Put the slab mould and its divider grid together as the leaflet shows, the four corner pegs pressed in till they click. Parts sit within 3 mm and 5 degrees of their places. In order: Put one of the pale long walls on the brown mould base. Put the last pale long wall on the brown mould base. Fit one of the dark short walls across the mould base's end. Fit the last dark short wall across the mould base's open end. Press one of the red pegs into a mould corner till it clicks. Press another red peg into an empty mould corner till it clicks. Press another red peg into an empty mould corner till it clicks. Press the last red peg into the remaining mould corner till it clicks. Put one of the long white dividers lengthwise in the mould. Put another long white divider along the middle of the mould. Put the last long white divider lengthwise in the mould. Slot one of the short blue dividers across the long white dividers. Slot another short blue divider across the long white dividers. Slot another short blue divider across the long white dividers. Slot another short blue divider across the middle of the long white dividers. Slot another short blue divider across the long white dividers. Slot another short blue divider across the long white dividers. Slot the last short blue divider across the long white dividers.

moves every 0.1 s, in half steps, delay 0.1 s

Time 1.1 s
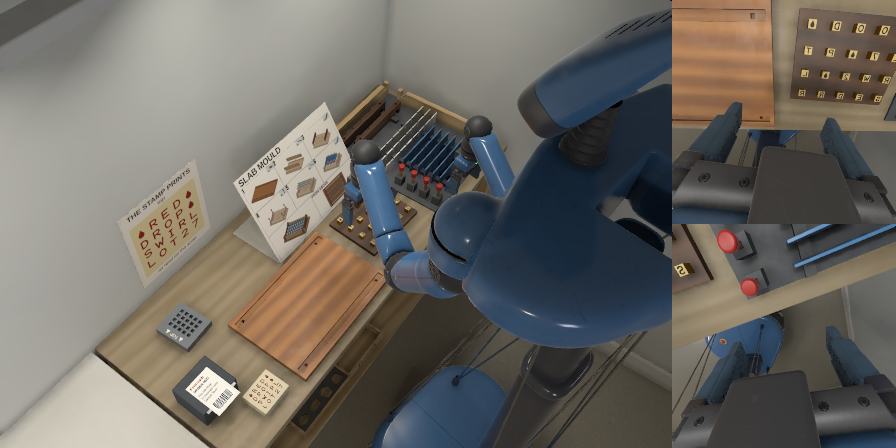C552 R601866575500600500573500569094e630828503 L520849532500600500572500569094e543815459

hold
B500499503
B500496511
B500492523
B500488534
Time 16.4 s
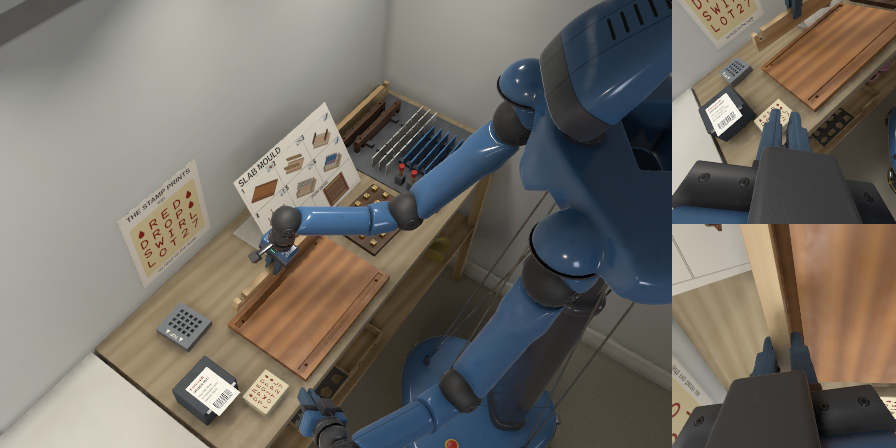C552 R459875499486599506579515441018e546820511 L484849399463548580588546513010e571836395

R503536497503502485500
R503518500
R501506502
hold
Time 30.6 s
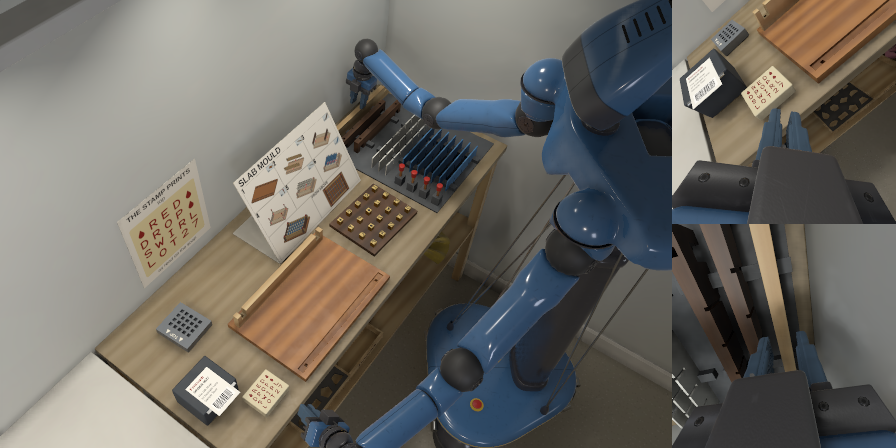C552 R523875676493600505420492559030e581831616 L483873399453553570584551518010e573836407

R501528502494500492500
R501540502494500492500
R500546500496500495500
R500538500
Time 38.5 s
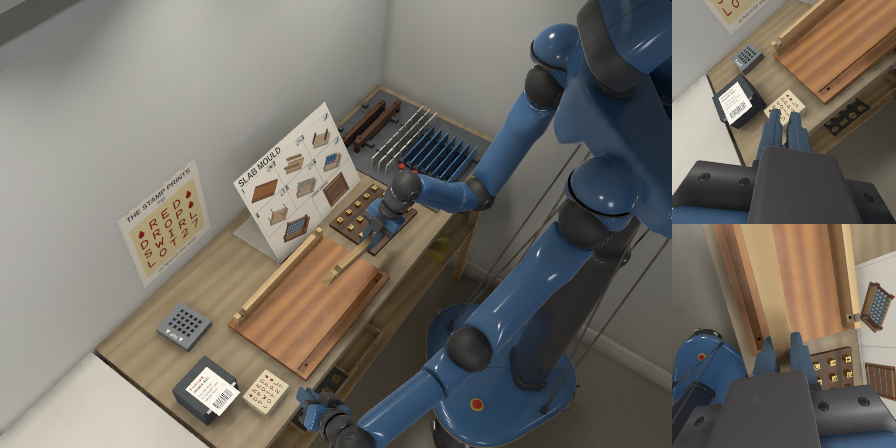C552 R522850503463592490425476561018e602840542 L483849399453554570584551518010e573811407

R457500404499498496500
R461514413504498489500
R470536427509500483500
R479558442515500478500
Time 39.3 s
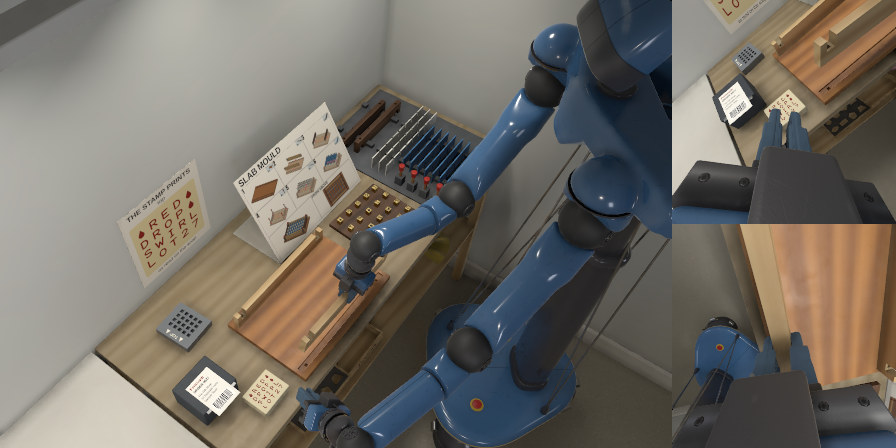C552 R509869472487599504420488559018e579816518 L483849398453554570584551518010e573811407

R501518494505500493500
R502504499500500497500
hold
hold
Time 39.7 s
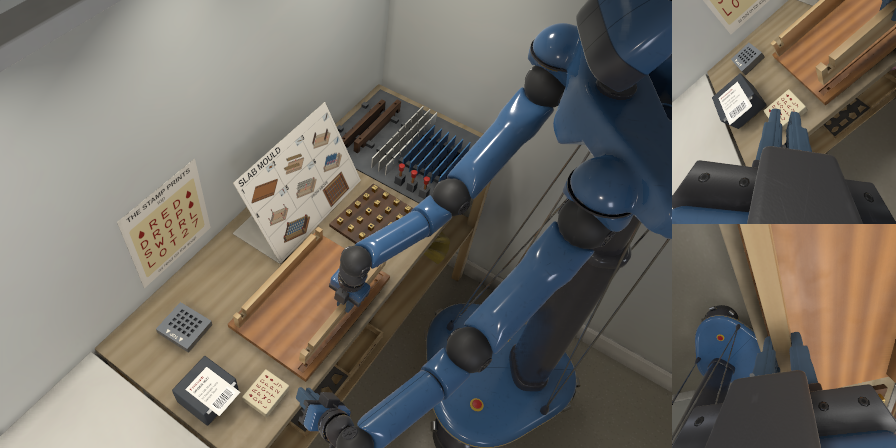C552 R509874471492599507420490559018e577813516 L483849398453553570584551518010e573811407

hold
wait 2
R502496499
R502496499
hold
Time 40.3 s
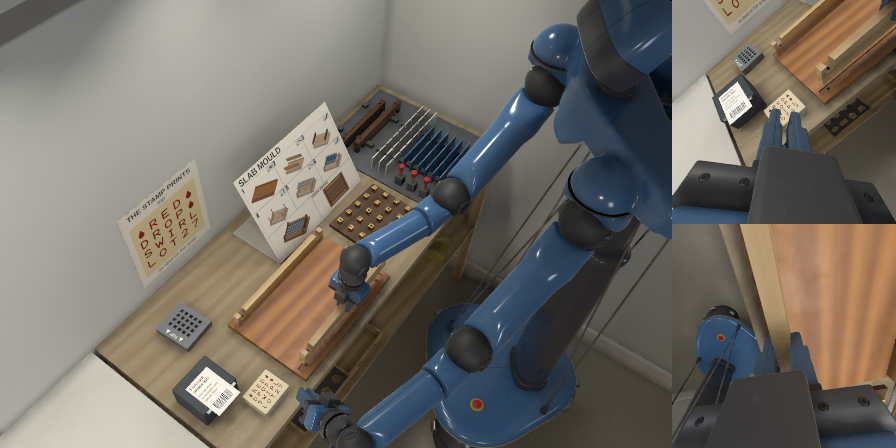C552 R509873471492599507420490559018e577813516 L483849398453553570584551518010e573811407

hold
hold
R500508500e500510500 L501510502e501514502
R500524500e500526500 L501524502e501528502
R500534500e500536500 L500534500e500538500
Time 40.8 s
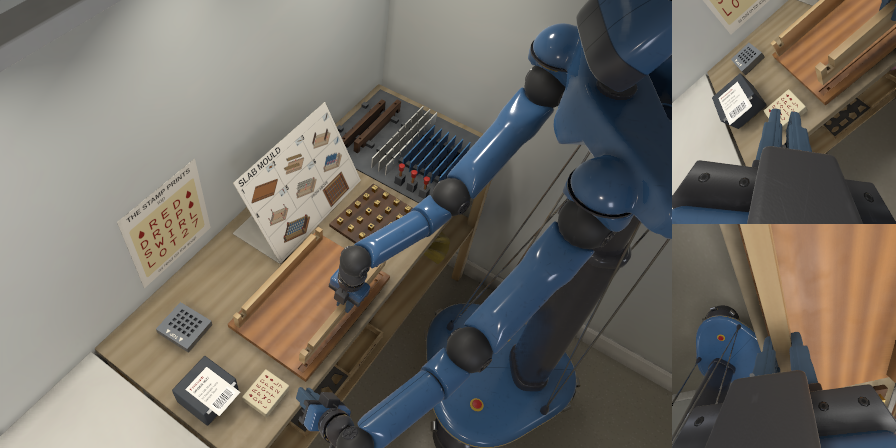C552 R509875471492599507420490559018e577815516 L483851399453553570584551518010e573814407

R500530500e500534500 L500530500e500534500
R500516500e500520500 L500518500e500522500
hold
L503498500
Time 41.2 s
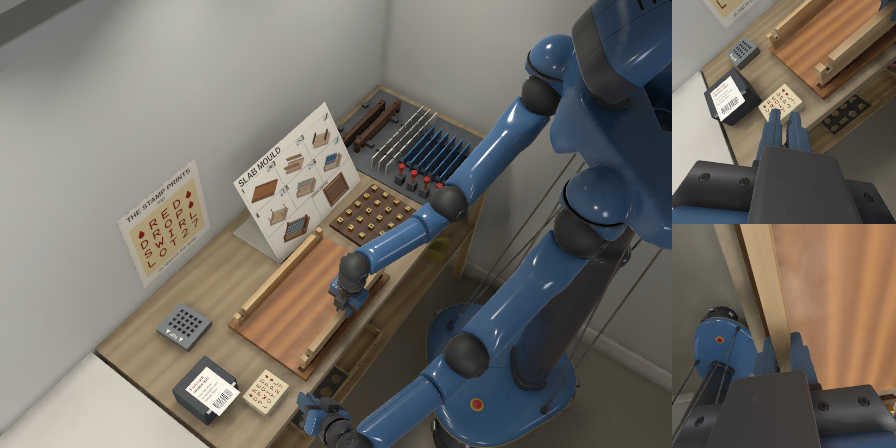C552 R509881471493600507420490559018e576820516 L483856399453553570584551518010e573819407

hold
R503500500
hold
R499502498
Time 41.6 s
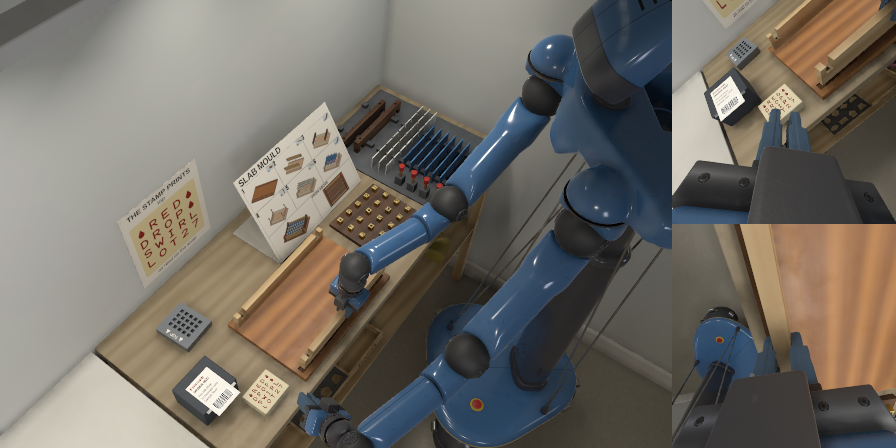C552 R509881471492599507420490559018e577820516 L483856399453553570584551518010e573819407

R496506498
R496508498
R496506498
R497504497
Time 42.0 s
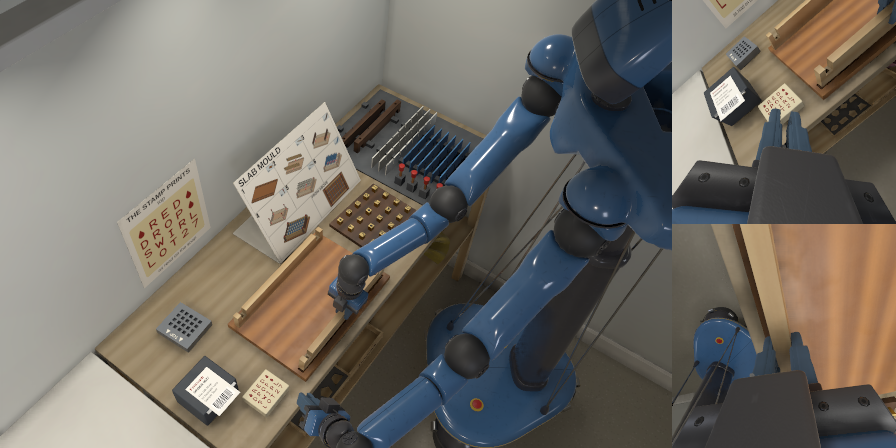C552 R508883470493599507420490559018e575818515 L483856399453553570584551518010e573819407

R497504497
R499504496498500501500
hold
R502502499498500501500
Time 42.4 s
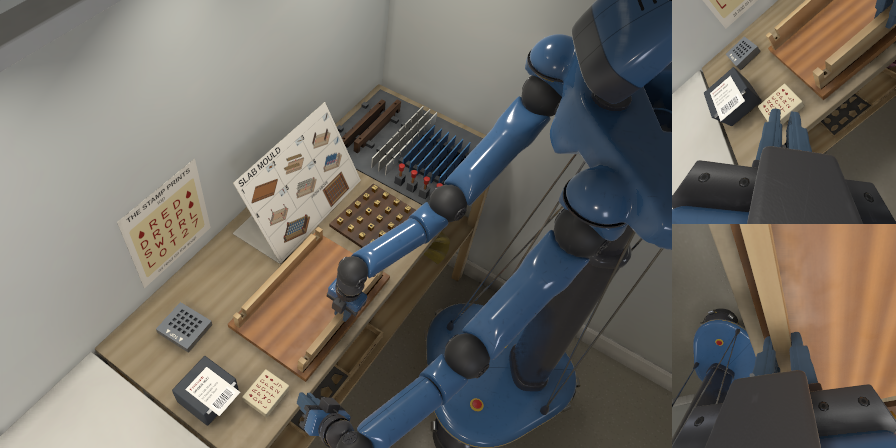C552 R508884470492599506420490559018e575818515 L483856399453553570584551518010e573819407

hold
R503502500
R504502499
R506502498
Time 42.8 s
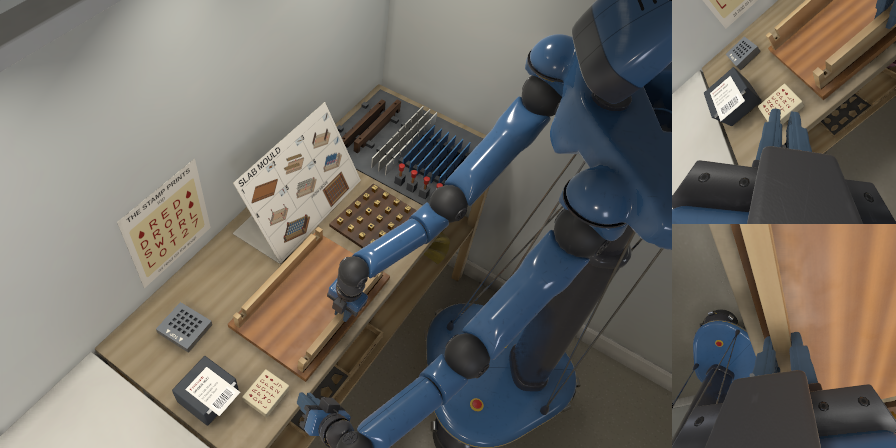C552 R508884470491599506420489559018e576819515 L483856398453553570584551518010e573819407

R506502498496500498500
R503504500495500494500
R500502500494500492500
R500502500492500491500
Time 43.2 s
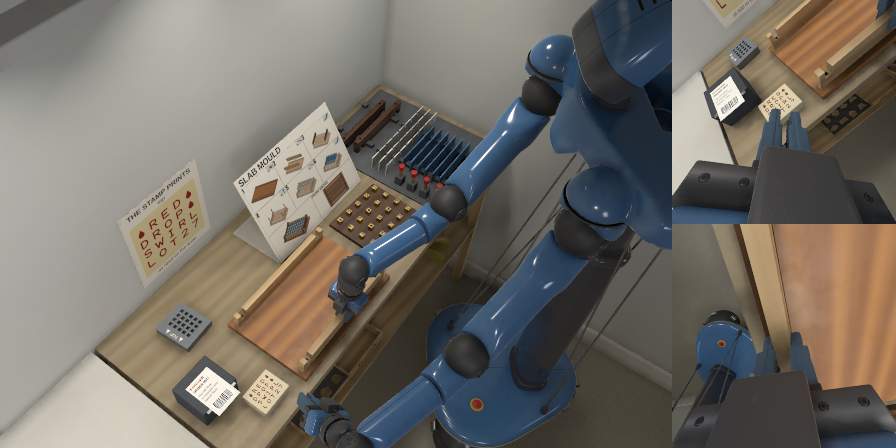C552 R508884470494600503420493559018e575819516 L483856399453553570584551518010e573819407

R498504501492500491500
R498504501495500494500
R500502500497500497500
hold
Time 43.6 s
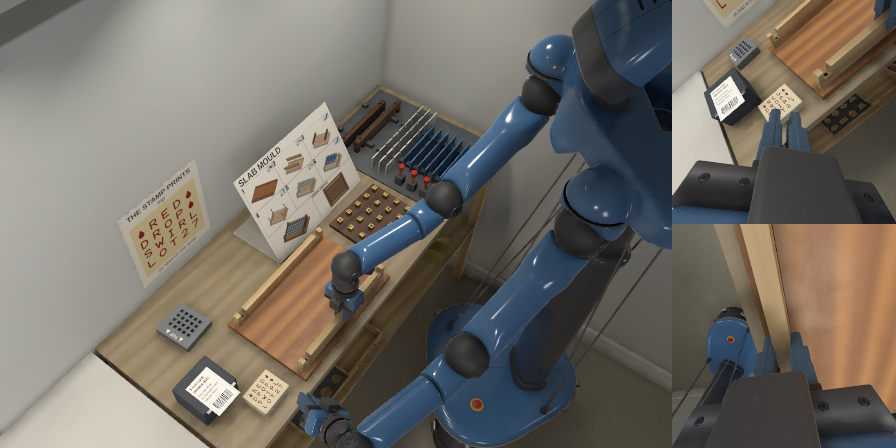C552 R508885470499600499420500559018e572816517 L483856399453553570584551518010e573819407

hold
R502502499500500500512
hold
hold
R500502500
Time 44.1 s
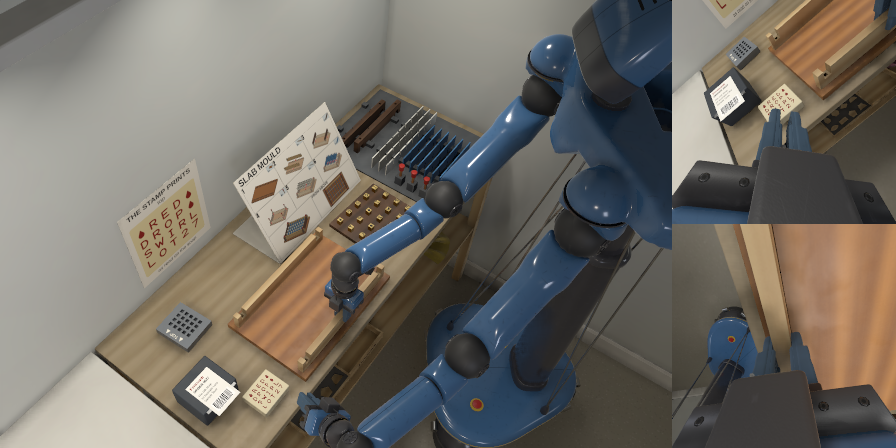C552 R508885470500600499419500559028e573816517 L483856399453553570584551518010e573819407

R498496501
R500474503498500501500 L501500504
R501452504498500504500 L503502510
R501446517493500511500 L505506516499500498500
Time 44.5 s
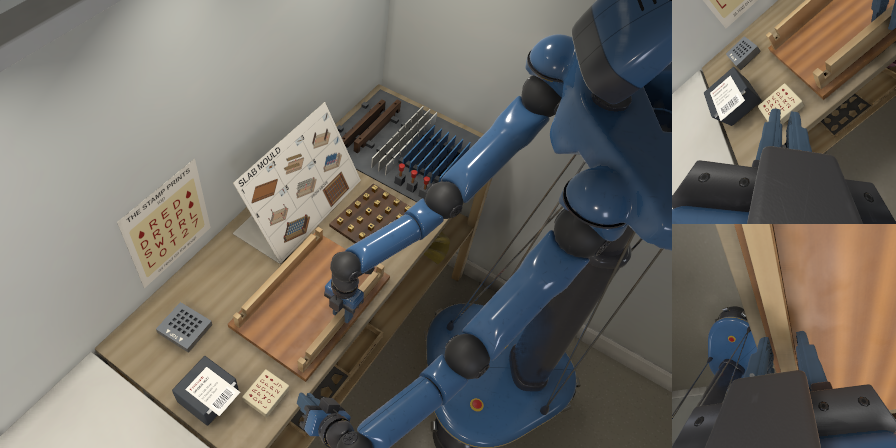C552 R508881470499600498419500559030e574819518 L483856399453553570584551518010e574820408

R503446529488500514500 L508508519
R507458553488500517500 L509508524
R511476581489500519500 L511510530499500498500
R515492598491500515500 L512512534
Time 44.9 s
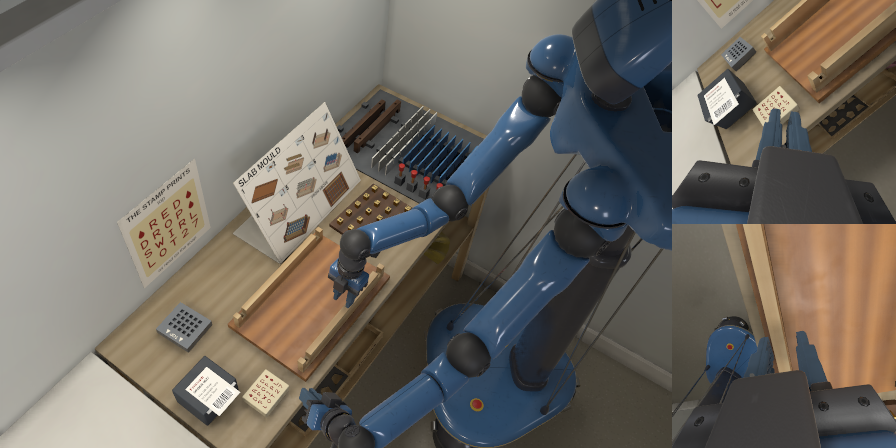C552 R509871479487599491420495559030e583834529 L485858404453554570585550518010e577825412

R517498604496500508500 L514512537499502498500
R517502607501500504500 L517512537
R518502606501500504500 L518512535499500498500
R519502607 L518510535
